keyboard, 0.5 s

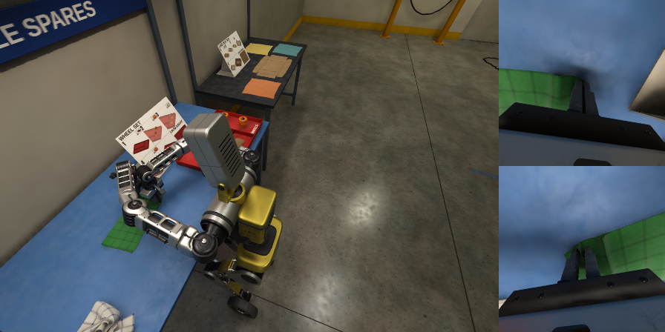R -472 990 669, -2 100 -1, -35 -2 -94, 12. L -584 989 709, -6 100 3, 34 -1 94, 2. Base. Camera 1005, 0 74 68, 100 0 0

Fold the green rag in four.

R> x7 L> x2
